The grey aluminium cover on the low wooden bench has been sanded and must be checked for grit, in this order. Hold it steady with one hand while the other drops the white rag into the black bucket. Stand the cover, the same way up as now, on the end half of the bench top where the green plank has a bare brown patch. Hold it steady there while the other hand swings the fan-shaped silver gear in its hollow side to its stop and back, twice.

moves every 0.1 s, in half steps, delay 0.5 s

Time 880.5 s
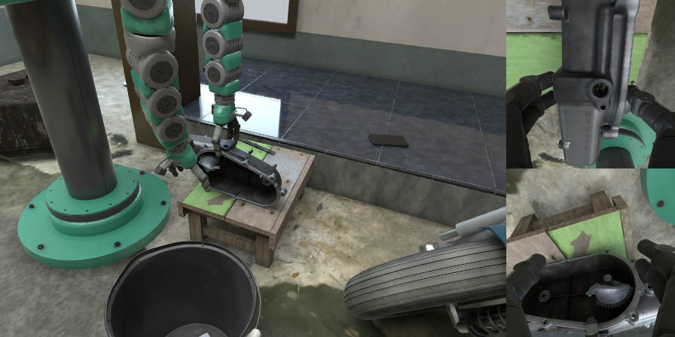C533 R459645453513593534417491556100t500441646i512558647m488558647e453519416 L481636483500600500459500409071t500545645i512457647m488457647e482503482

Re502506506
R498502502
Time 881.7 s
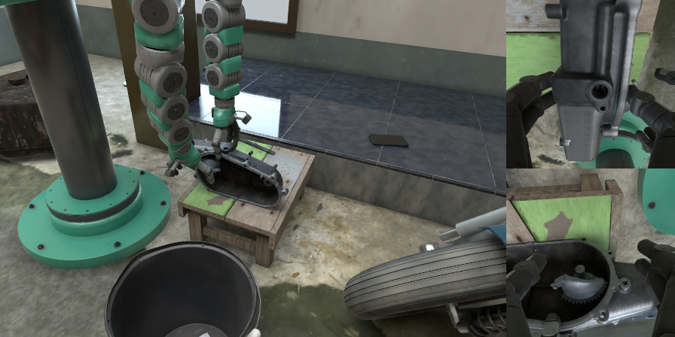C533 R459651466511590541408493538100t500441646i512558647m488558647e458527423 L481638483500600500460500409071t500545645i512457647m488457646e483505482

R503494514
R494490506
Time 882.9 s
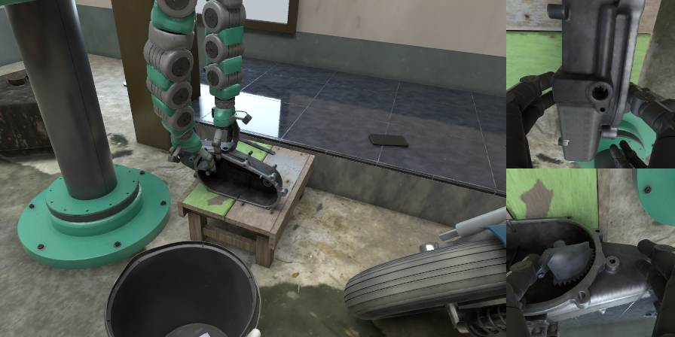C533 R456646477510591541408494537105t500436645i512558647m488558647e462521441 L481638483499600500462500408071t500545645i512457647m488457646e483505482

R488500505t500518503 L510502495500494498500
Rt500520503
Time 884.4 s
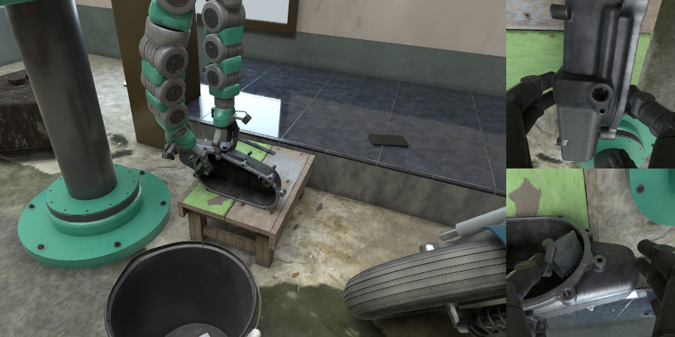C533 R455645478510590541407493537093t500448646i512558647m488558647e461521442 L481638484500600500461500408071t500545645i512458647m488457646e483505482

R508524496t500501500
R504516498t500499501 L502500498
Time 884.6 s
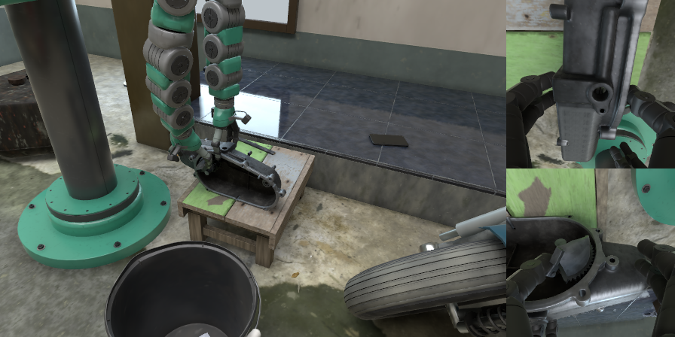C533 R458647477510590542407493537089t500452646i512558647m488558647e462522439 L481638484499600500460500409071t500545645i512458647m488457646e483505482

R500504500t500497501
R496492502t500495500 L502502498
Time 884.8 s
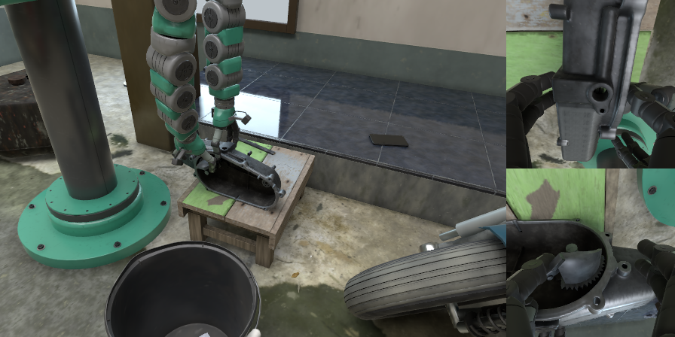C533 R462650475511590541407494537089t500452646i512558647m488558647e462525435 L481638484500600500458500409071t500545645i512458647m488457646e482505482

R490482505t500495500
R484476507t500496499 L502500498
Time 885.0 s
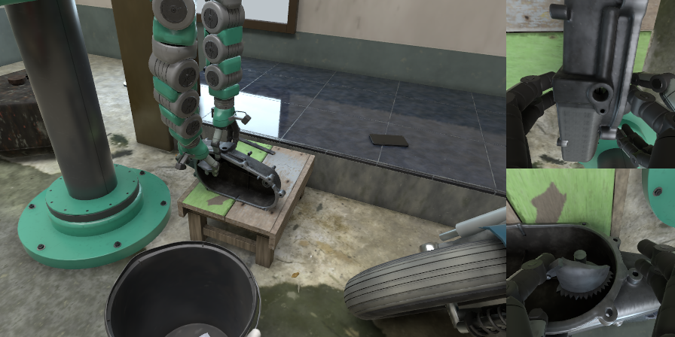C533 R463652474510590542407494537090t500451646i512558647m488558647e462527434 L481638484500600500458500409071t500545645i512458646m488457646e482505482

R477472511t500497499 L504500498500496500500
R471472514t500497499 L506502498500494500500
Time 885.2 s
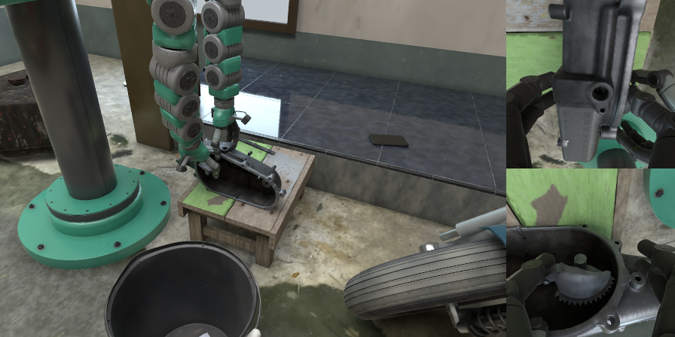C533 R463653474510590541407494537091t500450646i512558647m488558647e462528433 L481638484500600500459500409071t500545645i512458646m488457646e482505482

R467476516 L506502498500494500500
R467484516500500498500 L506500496500494500500
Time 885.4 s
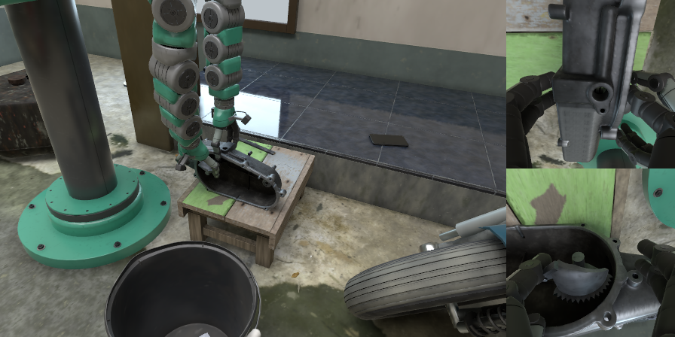C533 R462651475510590541407494537095t500445646i512558647m488558647e462526435 L481638484500600500459500409071t500545645i512458646m488457646e482505482

R465492514 L508500496500494498500
R467498514t500507501 L508502496500494498500
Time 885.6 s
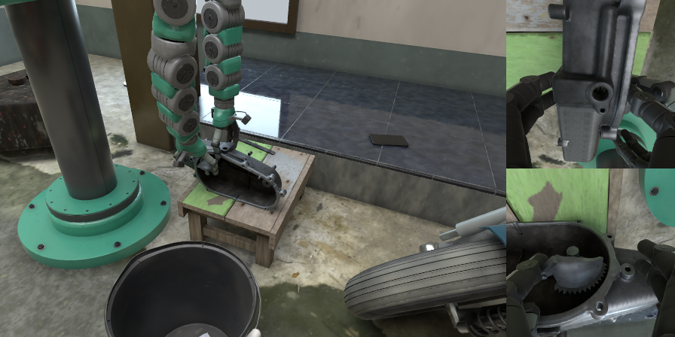C533 R459648476510591541407494537099t500442646i512558647m488558647e462523438 L481638484500600500460500408071t500545645i512458646m488457646e482505482

R475500509t500510502 L508502496
R482500507t500513502 L510502493
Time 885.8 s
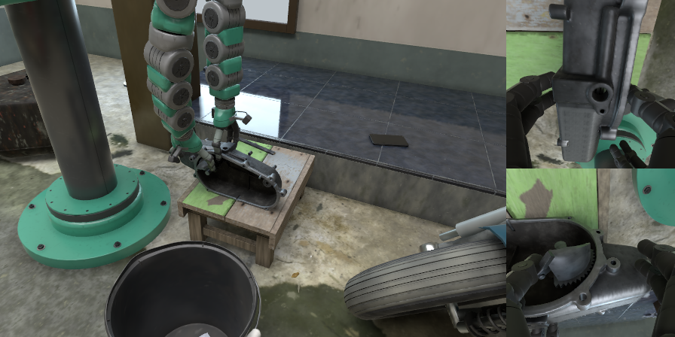C533 R456646478510590541407493537103t500438645i512558647m488558647e462521441 L481638484500600500461500408071t500545645i512458646m488457646e483505482

R488500505t500516503
Rt500518503 L512502493500494498500
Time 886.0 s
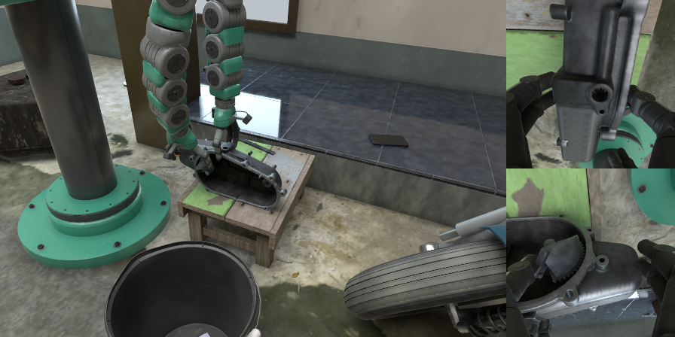C533 R452645479510590541408493538107t500433644i512558647m488558647e461521444 L481638483500600500463500407071t500545645i512458646m488457646e483505482

Rt500520503
Rt500521503
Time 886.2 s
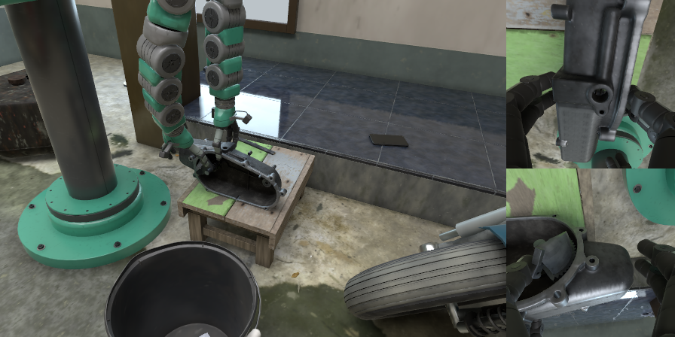C533 R450645480511590542408494538110t500431643i512558647m488558647e460522445 L481638484500600500463500407071t500545645i512458646m488457646e483505483

R494498500t500523502
R498498500t500524502 L512500493500496498500
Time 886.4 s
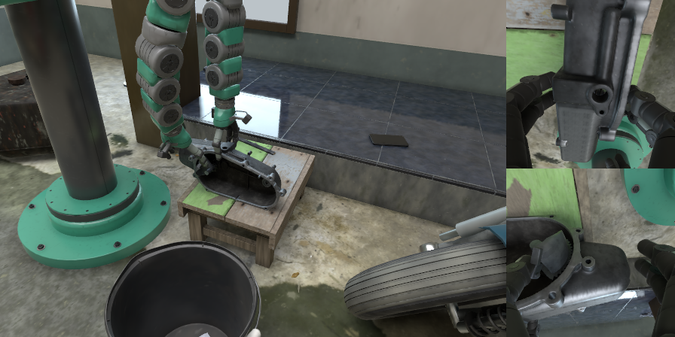C533 R449646480511590542408494537110t500431643i512558647m488558647e459522446 L481638484499600500463500407071t500545645i512458646m488457646e483505483

R504496498t500524502
R512494493t500524501 L512502493500498498500
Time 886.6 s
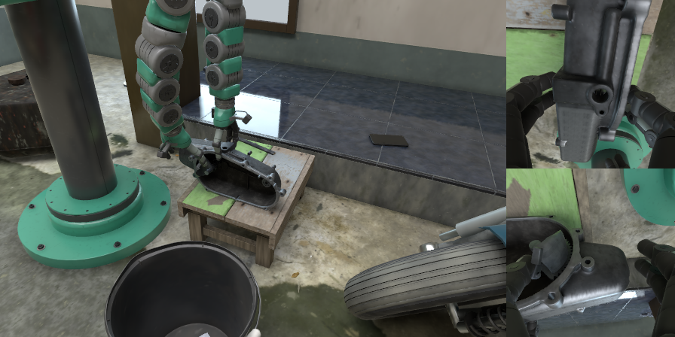C533 R449646480511590542408494538109t500432644i512558647m488558647e459522446 L481638484499600500463500407071t500545645i512458646m488457646e483505483

R519494489 L510502493
R527500486t500519500 L508502494500498498500
R531508484t500516500 L506502496500500498500
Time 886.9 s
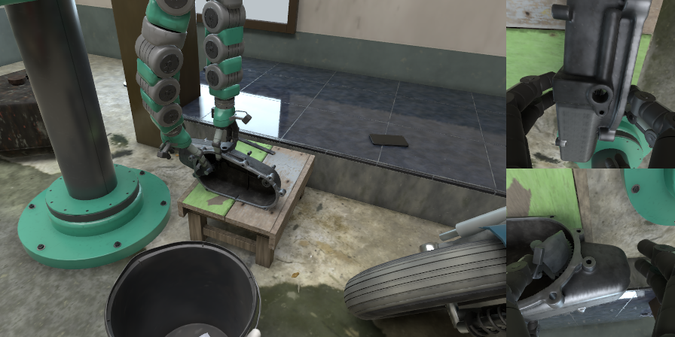C533 R450646480511590542408494537107t500434644i512558647m488558647e460522445 L481638484499600500463500407071t500545645i512458646m488457646e483505483

R531516486t500512500 L506502496500502498500
R529524486t500508501 L504502496500502500500
